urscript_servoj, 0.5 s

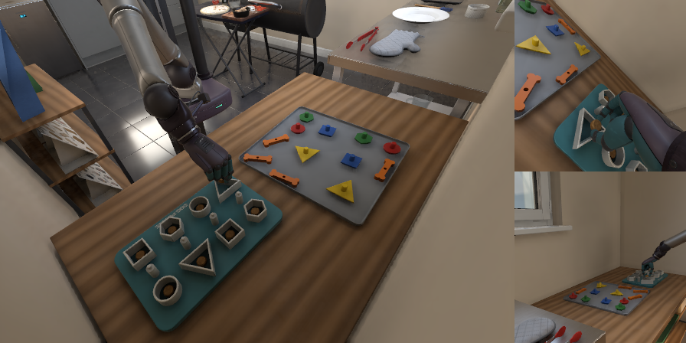R joints 54 31 36 94 14 33 -55, 569 -165 78, 0 0 -100, 95 31 0, 9, tips 15 30 124, 16 63 126, 6 44 63, -10 42 56, -22 42 51. Torso joints 536. Base. Camera 1000 -356 564, -56 41 -72, 64 77 -7
servoj([0.9469, 0.5356, 0.6214, 1.6426, 0.2467, 0.5824, -0.9560])
rq_move(232)
set_thumb([0.015, 0.030, 0.124])
set_index([0.016, 0.063, 0.126])
set_middle([0.006, 0.044, 0.063])
set_ring([-0.010, 0.042, 0.056])
set_little([-0.022, 0.042, 0.051])
set_torso([0.536])
set_base([0.000, 0.000, 0.0000])

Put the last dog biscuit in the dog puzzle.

servoj([0.9467, 0.5615, 0.6211, 1.6590, 0.2445, 0.5459, -0.9716])
rq_move(255)
set_thumb([0.016, 0.042, 0.121])
set_index([0.017, 0.052, 0.122])
set_ring([-0.011, 0.043, 0.055])
set_little([-0.021, 0.041, 0.051])
